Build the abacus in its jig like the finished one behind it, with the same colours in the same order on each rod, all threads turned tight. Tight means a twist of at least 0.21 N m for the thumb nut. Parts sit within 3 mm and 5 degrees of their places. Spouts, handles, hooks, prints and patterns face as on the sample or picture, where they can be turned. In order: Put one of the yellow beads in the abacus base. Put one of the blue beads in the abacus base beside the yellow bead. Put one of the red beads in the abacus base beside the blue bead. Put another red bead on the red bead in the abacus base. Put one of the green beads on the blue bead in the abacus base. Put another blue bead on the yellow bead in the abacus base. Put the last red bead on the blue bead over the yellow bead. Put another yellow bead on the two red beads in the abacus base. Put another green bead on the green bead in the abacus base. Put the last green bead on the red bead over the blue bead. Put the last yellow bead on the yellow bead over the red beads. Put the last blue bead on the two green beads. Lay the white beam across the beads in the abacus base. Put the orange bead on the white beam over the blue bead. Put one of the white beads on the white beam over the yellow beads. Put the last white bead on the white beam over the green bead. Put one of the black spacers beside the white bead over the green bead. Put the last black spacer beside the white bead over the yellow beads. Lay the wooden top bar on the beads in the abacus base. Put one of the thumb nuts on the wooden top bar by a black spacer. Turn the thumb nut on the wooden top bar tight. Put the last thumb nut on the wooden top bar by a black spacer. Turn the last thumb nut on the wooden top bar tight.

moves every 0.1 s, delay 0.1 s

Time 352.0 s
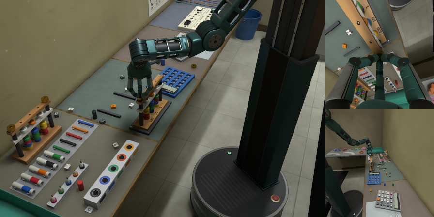C539 R478705524499600499492499400008t500488652i511506652m489506652e539642529

R501501501501529499500
R501499501500508499500t500498502
R501498501500489499500i501501502
R501498501501467500500i501500501
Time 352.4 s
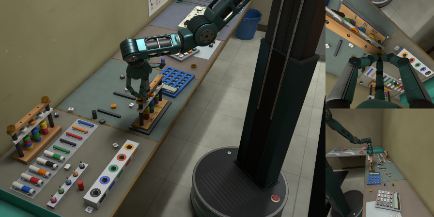C539 R478705524500600499477499403009t500487653i511506653m489506653e536640529

R501498500501451500500i500500499
R501499500501443500500t500500499
R500500501500442500500t500501499i500500499
R500501501500442500500
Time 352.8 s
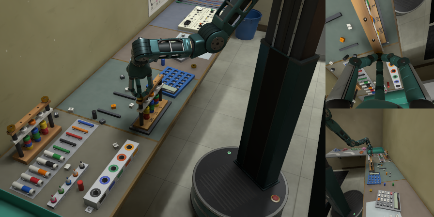C539 R478705524501600499549499413010t500486653i511506652m489506653e548649532

R500500501500442500500
R501500501500441501500
R501500501500444501500
R500502501500456501500
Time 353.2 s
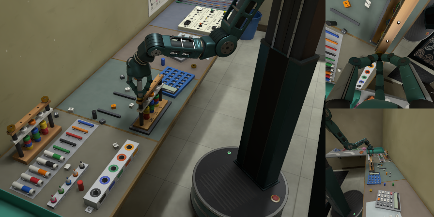C539 R478705524501600500597499476010t500487653i511506652m489506653e558655538

R499503501500473501500
R500506501500494500500
R500507500500513500500
R501507500500534499500
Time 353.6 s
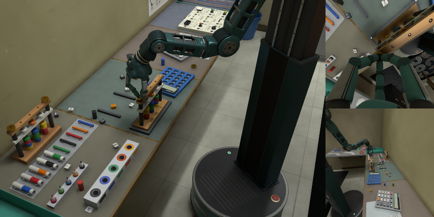C539 R478705524500600500600500491009t500488652i511506652m489506652e559656540

R501507500500550499500
R501507500500558498500
R501507500500560498500
R501507500501560499500t500499500
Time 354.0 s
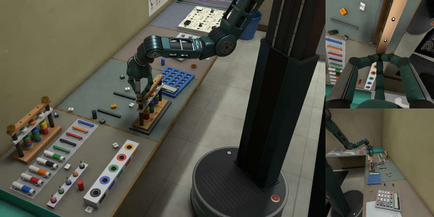C539 R478705524500600498568499426009t500488652i511507652m489506652e552652534

R501506500501560499500
R501506500501560499500
R501506500500558498500t500499501
R501504500501546498500
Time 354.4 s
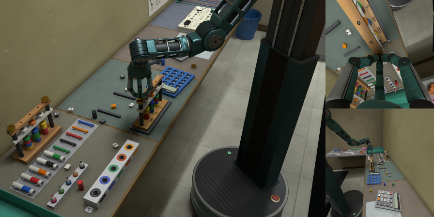C539 R478705524499600499492498400008t500488652i511506652m490506652e539642529

R501502500501530498500i500500501
R501502500501515499500m498501500
Rm498501501
hold
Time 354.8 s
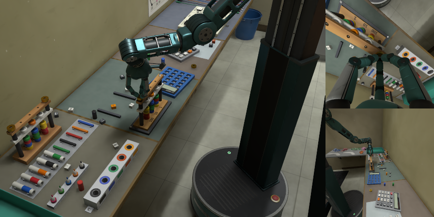C539 R478705524500600499466499406009t500488652i511506652m489507652e534637529

Rt500499501m500500501
R501502501m501500500
R501500501500493500500t500498501
R501498500500483500500
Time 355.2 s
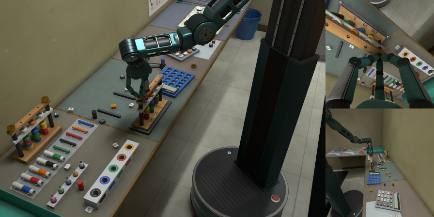C539 R478705524500600499469499405009t500488653i511506653m489506653e534638529

R501498500501466500500
R501499500501451500500t500499500
R501499501501443500500t500501500
R501499501500442500500t500501499
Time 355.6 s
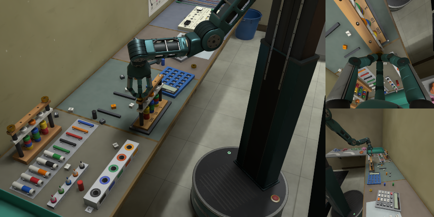C539 R478705524501600499529499404010t500486653i511506653m489506653e545647531

R501500501500442500500
R500501501500442501500
R500500501500441501500
R500500501500444501500
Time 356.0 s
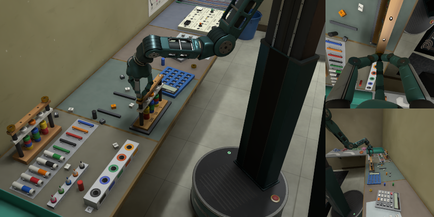C539 R478705524501600500590499457009t500487652i511506653m489506653e556654537

R500502501500457501500
R500504501500473501500
R500506500500494500500
R500506500500513500500
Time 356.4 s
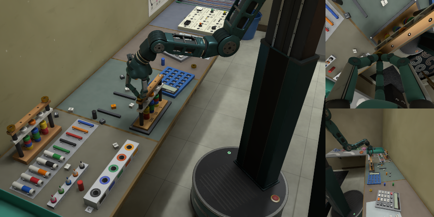C539 R478705524500600500600500497009t500487652i511506653m489506652e559656540

R500507500500534499500
R500507499500549499500
R500507499500558499500
R500506499500560499500
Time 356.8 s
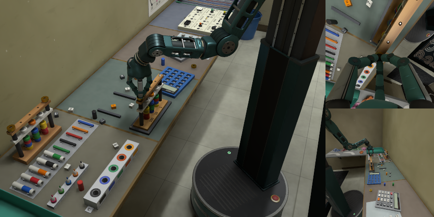C539 R478705524500600499581499442009t500487652i511506652m489506652e554653536

R500506500501561499500
R500506500501560499500t500500501
R500506500501560499500m499500500
R500506500501558499500i501501501
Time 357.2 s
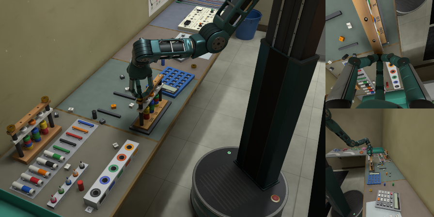C539 R478705524499600499512499401008t500488652i511506652m489506652e542645530

R500504500501545499500
R500501500501529499500
R500499500500508499500
R501498500500489500500
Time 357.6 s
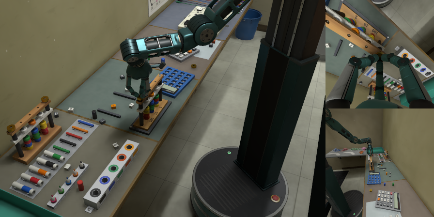C539 R478705524500600499470499405009t500488653i511507653m489506652e534638529

R501498500500467500500
R501498501501451500500
R501499501501443501500i499500499
R501500501500442501500
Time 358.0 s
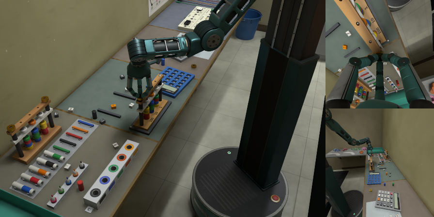C539 R478705524500600499530499405010t500487653i512507653m489507652e545647531

R501500500500442500500
R500500501500441500500
R500500501500441500500
R500500501500444501500
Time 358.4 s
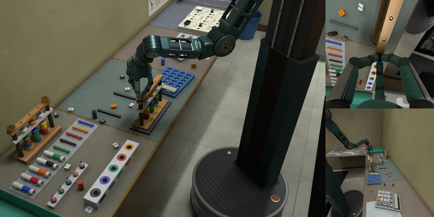C539 R478705524502600499590498457009t500487653i511506652m489507652e556654537

R500502501500457501500
R500504501500473501500
R500506501500494500500
R500506500500513500500
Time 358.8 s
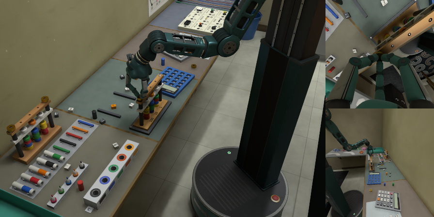C539 R478705524500600500600500497009t500488652i511506652m489507652e559656540

R501507500500534499500t500499500
R502506500500550499500
R501506500500558499500t500498501i500500501
R501506500501560499500m500500501
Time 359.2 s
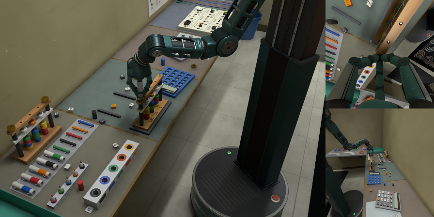C539 R478706524500600499581500442008t500488652i511506652m489506652e554653536

R501506500501560498500t500498501
R501506500500560499500
R501506500500560499500
R501506500501558499500t500498501i501501501
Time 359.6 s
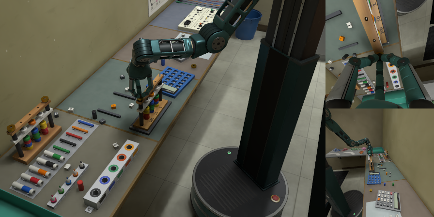C539 R478705524499600498512498401008t500488652i510506652m489506652e542645530

R501503500501545498500
R501501500501529499500t500497501
R501499501501508499500i502501501
R501497501501489499500t500498501m498501500
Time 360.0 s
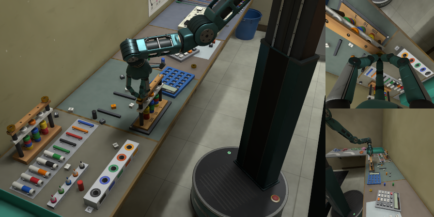C539 R478705524500600499470499405009t500487652i511506653m490506653e535639529

R501497501500467500500m498501501
R501498500500451500500t500501500m499500500
R501500501500443500500i499500500
R501500500501442500500
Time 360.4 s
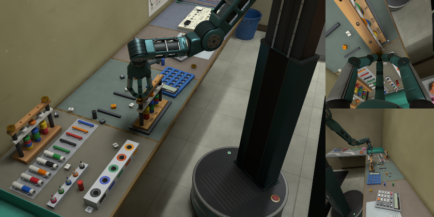C539 R478705524501600499530499404011t500486653i512507653m488507653e545647531

R501500500500442501500t500501500
R500500500500441501500
R500500501500441500500
R500501502500444500500
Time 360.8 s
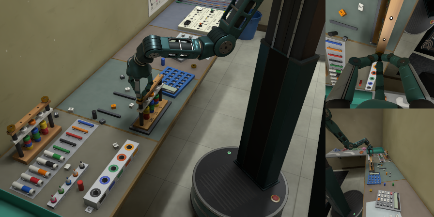C539 R478705524501600500590499457010t500487653i511506653m488507653e556654537

R500502501500457501500
R500504501500473501500
R500506500500494501500
R500506500500513500500
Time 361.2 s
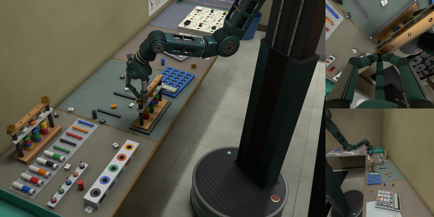C539 R478705524500600500600500497009t500487653i511506653m488507653e559656540

R501507500500534499500
R501507500500550499500m501500500
R501507500500558499500
R501507500500560499500i501500500
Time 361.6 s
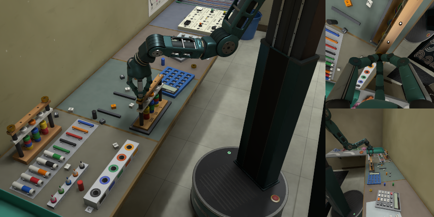C539 R478705524500600499581500442009t500488652i511506652m489507653e554653536

R500507500500560499500
R500507500501560499500t500499500
R501506500501560498500
R501506500501558499500
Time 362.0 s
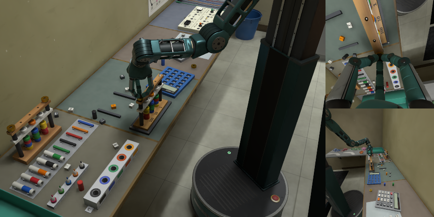C539 R478706524499600499512499401009t500488652i511506652m489506652e542645530

R501504500501546499500
R501502500501531499500
R501502501500516499500t500499501
hold
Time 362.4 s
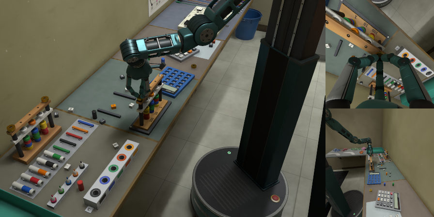C539 R478706524499600499466499406008t500487652i511506652m490506652e534638529

Rm499501501
hold
R501501500501499499500
R501499500501492499500i500500501
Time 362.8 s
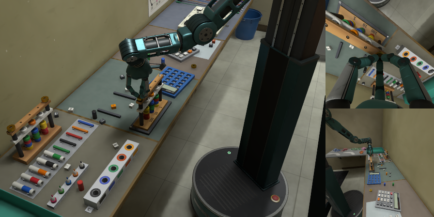C539 R478706524500600499466499406009t500488652i511506652m490506652e534637529

R501498500501483500500t500498501
R501498500500466501500t500499500m499501500
R501498500500451500500t500501500
R501499501501443500500
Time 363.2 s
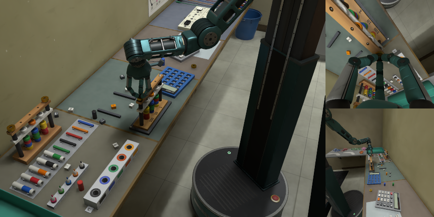C539 R478705524500600499510499400010t500486653i511507653m489507653e542644530

R500499501501442500500t500501500i500500499m501500500
R501500501500442500500
R500500501500442500500
R500501501500441501500
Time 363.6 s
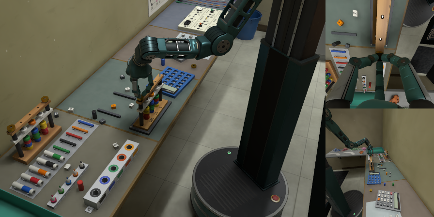C539 R478705524501600500580499439009t500487653i511506652m489506653e554653535

R500501501500444501500
R500502501500457501500
R500503500500473500500
R500506500500494500500
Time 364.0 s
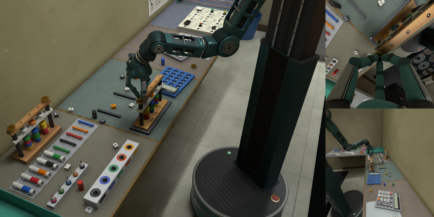C539 R478705524500600500600500497009t500487653i511506652m489506653e559656540

R500507500500513500500
R501506500500534499500
R501506500500550499500t500499500
R500506501500558499500m499501500
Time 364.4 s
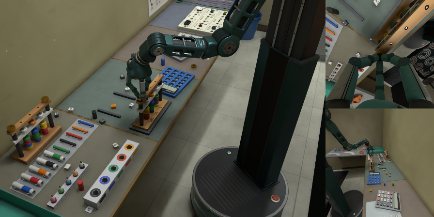C539 R478706524500600499591500459008t500488652i511506652m490506652e556654537

R501506501500560499500
R501506501501560499500t500499501i500500501
R501506500501560499500t500498501
R501506500501560499500
